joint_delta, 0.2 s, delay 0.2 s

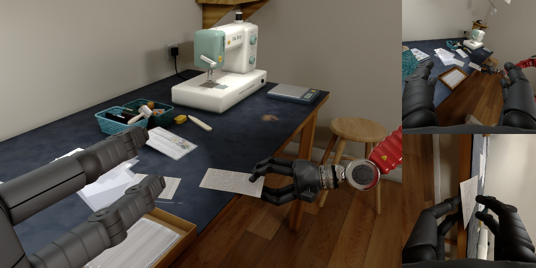R joints 81 93 -124 120 -79 -35 149, 474 -411 755, 93 26 -26, 25 8 97, 24, tips 18 -20 147, 18 20 147, -18 20 147, -18 -20 147. L joints 34 40 14 143 -85 75 -74, 411 159 1085, 46 -86 -21, -81 -50 30, 126, tips 18 74 147, 18 -74 147, -18 -74 147, -18 74 147. Torso joints 307. Camera 207 275 1226, 48 -77 -42, -85 -53 0

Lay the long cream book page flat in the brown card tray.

R500500502501504502497491t500506500i500495500m500496500r500504500
